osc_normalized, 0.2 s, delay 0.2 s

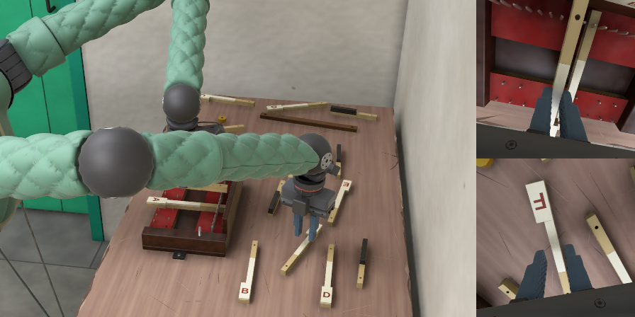R 880 -24 48, 0 0 -100, 92 -39 0, 24. L 582 82 90, -1 0 -100, -2 -100 0, 11. Base. Camera 892 -1284 1024, -11 84 -53, 99 13 1

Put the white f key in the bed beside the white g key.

[0.000, -0.003, -0.053, 0.000, 0.000, 0.000, 0.56, 0.003, -0.001, -0.036, 0.000, 0.000, 0.000, 0.89, 0.000, 0.000, 0.000]
